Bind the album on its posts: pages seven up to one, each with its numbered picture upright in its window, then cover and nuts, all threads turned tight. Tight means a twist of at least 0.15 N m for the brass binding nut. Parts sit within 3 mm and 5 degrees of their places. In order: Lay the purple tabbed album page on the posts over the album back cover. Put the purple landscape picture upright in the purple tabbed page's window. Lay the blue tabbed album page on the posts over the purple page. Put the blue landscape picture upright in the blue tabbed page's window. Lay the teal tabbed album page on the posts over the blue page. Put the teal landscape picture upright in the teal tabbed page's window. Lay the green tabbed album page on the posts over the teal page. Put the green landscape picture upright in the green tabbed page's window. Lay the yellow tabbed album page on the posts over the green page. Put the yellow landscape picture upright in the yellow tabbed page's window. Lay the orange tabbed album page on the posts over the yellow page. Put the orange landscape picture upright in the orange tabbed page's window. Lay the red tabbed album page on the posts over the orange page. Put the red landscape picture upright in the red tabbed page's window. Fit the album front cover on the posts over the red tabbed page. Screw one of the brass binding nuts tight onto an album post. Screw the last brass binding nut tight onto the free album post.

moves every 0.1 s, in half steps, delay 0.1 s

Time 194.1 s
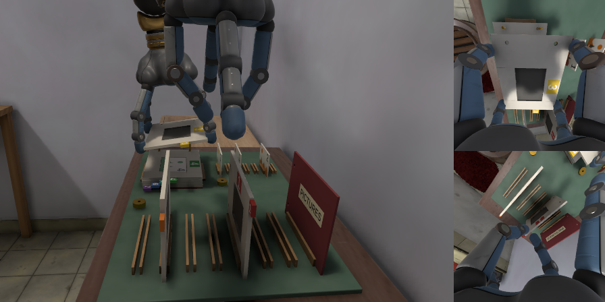C520 R488526361501600500599499513009t500486679i638500664m500514679r354500657e443428271 L468556430508600501561494579186t500607679i597500681m503402681r400502680e429429511

R423548504e497526490 L492534503498500516500
R441546508i505500496e502528496 L494518503
R460546514i506500495e511530509 L496506502i481509502m488520503r524490503
R478538518e514526516
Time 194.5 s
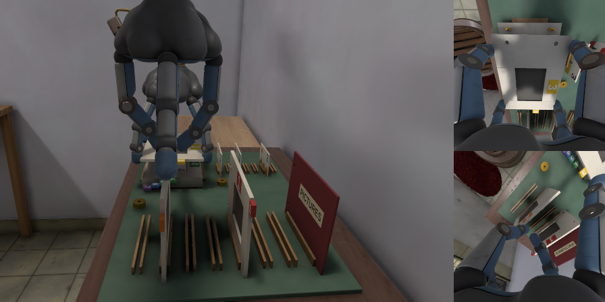C520 R475537363501600500599499513009t500486679i639500663m500514679r354500657e443433269 L467561431500600500561500579186t500607679i597500681m503402681r400502680e430434511

R492528515i505500496 L500498500500500500500
R497514510i505500496
R498506504i505500496
Ri503500497 Li482510502m487520502r524489503
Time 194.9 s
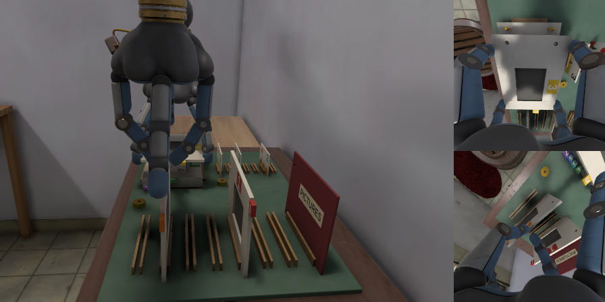C520 R474542365500600500599500513009t500486679i644500660m500514679r354500657e444435271 L467561431500600500561500579186t500607679i597500681m502402681r400502680e430434511

hold
hold
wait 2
R498498502
hold
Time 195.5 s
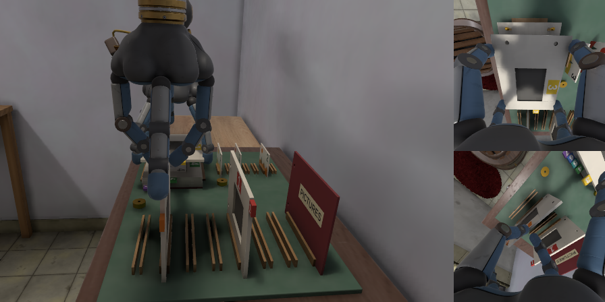C520 R474542365500600500599500513009t500486679i646500658m500514679r354500657e444435271 L467561431500600500561500579186t500607679i597500681m502402681r400502680e430434511

R498498502
Lt500487503i483511502m487520503r524488503
R498498502
hold
L498500502
R498504502 L497500506
R498512504 L497500512500498500500
R498518504 L494502517
